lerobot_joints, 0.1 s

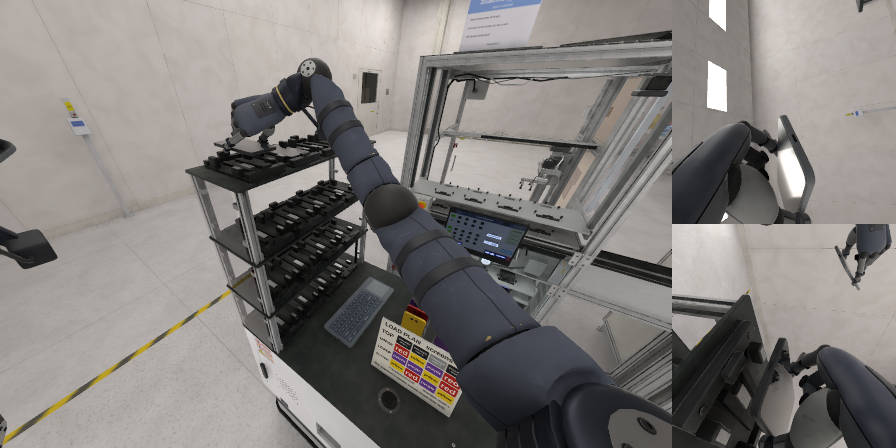R joints 95 14 -27 44 80 -87 -100, 726 -119 701, 74 26 -62, -33 94 1, 46, tips 15 6 124, 16 90 125, 6 45 62, -10 43 55, -22 42 51. L joints 71 12 -22 122 -14 -100 -41, 557 238 777, 64 75 -18, -73 53 -43, 48, tips 15 -4 125, 15 -88 126, 6 -45 63, -10 -43 56, -22 -42 51. Torso joints 938. Base. Head -29 32. Camera 129 -44 822, 75 -41 -52, -48 -88 0
{"right_j1.pos": 95.0, "right_j2.pos": 13.9, "right_j3.pos": -27.1, "right_j4.pos": 43.8, "right_j5.pos": 80.5, "right_j6.pos": -87.4, "right_j7.pos": -99.9, "right_grip.pos": 48, "right_thumb_x.pos": 14.8, "right_thumb_y.pos": 6.2, "right_thumb_z.pos": 124.2, "right_index_x.pos": 15.5, "right_index_y.pos": 90.4, "right_index_z.pos": 125.3, "right_middle_x.pos": 6.3, "right_middle_y.pos": 44.6, "right_middle_z.pos": 62.4, "right_ring_x.pos": -10.2, "right_ring_y.pos": 43.2, "right_ring_z.pos": 55.5, "right_little_x.pos": -21.9, "right_little_y.pos": 41.6, "right_little_z.pos": 50.7, "left_j1.pos": 71.2, "left_j2.pos": 12.4, "left_j3.pos": -22.4, "left_j4.pos": 121.6, "left_j5.pos": -14.2, "left_j6.pos": -99.9, "left_j7.pos": -41.0, "left_grip.pos": 49, "left_thumb_x.pos": 15.4, "left_thumb_y.pos": -4.0, "left_thumb_z.pos": 124.7, "left_index_x.pos": 14.9, "left_index_y.pos": -87.9, "left_index_z.pos": 125.7, "left_middle_x.pos": 6.5, "left_middle_y.pos": -45.2, "left_middle_z.pos": 63.0, "left_ring_x.pos": -10.3, "left_ring_y.pos": -43.0, "left_ring_z.pos": 55.9, "left_little_x.pos": -22.0, "left_little_y.pos": -41.7, "left_little_z.pos": 50.6, "t1.pos": 937.9, "forward.pos": 0.0, "left.pos": 0.0, "turn_left.pos": 0.0, "pan.pos": -28.6, "tilt.pos": 31.5}

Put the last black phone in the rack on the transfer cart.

{"right_j1.pos": 94.8, "right_j2.pos": 13.2, "right_j3.pos": -27.2, "right_j4.pos": 42.1, "right_j5.pos": 80.2, "right_j6.pos": -86.4, "right_j7.pos": -101.4, "right_grip.pos": 33, "right_thumb_x.pos": 15.9, "right_thumb_y.pos": 32.2, "right_thumb_z.pos": 121.3, "right_index_x.pos": 16.9, "right_index_y.pos": 64.3, "right_index_z.pos": 123.4, "right_middle_x.pos": 6.3, "right_middle_y.pos": 44.6, "right_middle_z.pos": 62.3, "right_ring_x.pos": -10.3, "right_ring_y.pos": 43.5, "right_ring_z.pos": 55.3, "right_little_x.pos": -21.5, "right_little_y.pos": 41.6, "right_little_z.pos": 50.7, "left_j1.pos": 71.3, "left_j2.pos": 12.4, "left_j3.pos": -22.4, "left_j4.pos": 121.6, "left_j5.pos": -14.2, "left_j6.pos": -99.9, "left_j7.pos": -41.1, "left_grip.pos": 34, "left_thumb_x.pos": 15.4, "left_thumb_y.pos": -30.0, "left_thumb_z.pos": 122.7, "left_index_x.pos": 16.4, "left_index_y.pos": -64.7, "left_index_z.pos": 123.8, "left_middle_x.pos": 6.5, "left_middle_y.pos": -44.5, "left_middle_z.pos": 62.6, "left_ring_x.pos": -10.6, "left_ring_y.pos": -42.5, "left_ring_z.pos": 55.6, "left_little_x.pos": -21.2, "left_little_y.pos": -40.9, "left_little_z.pos": 51.3, "t1.pos": 938.0, "forward.pos": 0.0, "left.pos": 0.0, "turn_left.pos": 0.0, "pan.pos": -28.6, "tilt.pos": 31.5}
